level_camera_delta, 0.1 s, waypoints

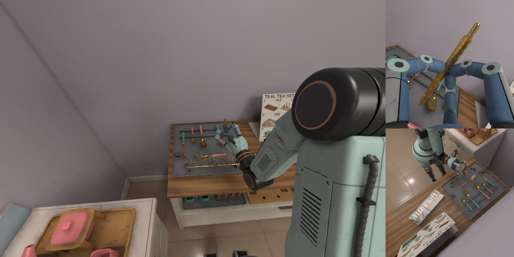R 149 435 459, -32 -6 95, 95 -7 32, 7, tips 0 -16 132, 4 6 132, -9 6 130. Base. Head -3 44. Camera 673, 0 69 72, 100 0 0

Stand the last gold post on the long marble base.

R576511492500510500493t500506496i495494494m505496496 B500500500 E501500
